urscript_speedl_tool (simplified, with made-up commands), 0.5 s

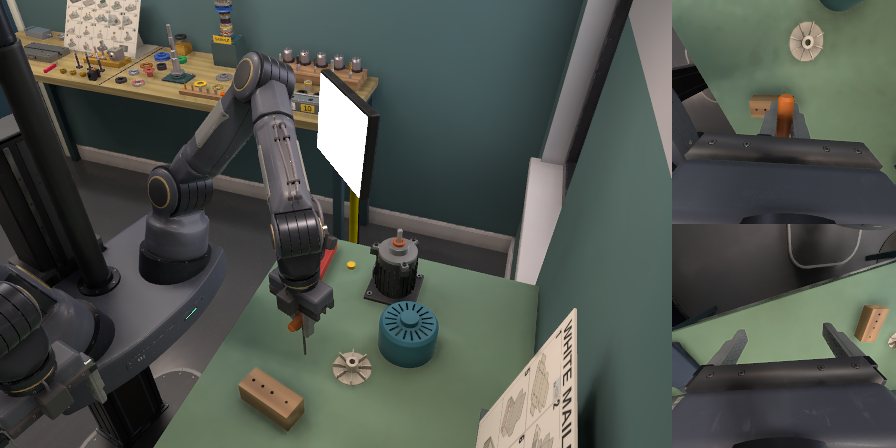R -381 669 380, 0 100 0, 52 0 85, 110. L -60 741 618, 1 100 1, 78 0 -63, 16. Camera 1751, 0 63 78, 100 0 0

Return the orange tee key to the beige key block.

right: speedl(in_tool([0.000, -0.002, 0.000, 0.00, 0.00, 0.00]), a=5)
right: rq_move(0)
left: speedl(in_tool([-0.137, 0.026, 0.050, -0.01, -0.01, -0.07]), a=5)
left: rq_move(255)
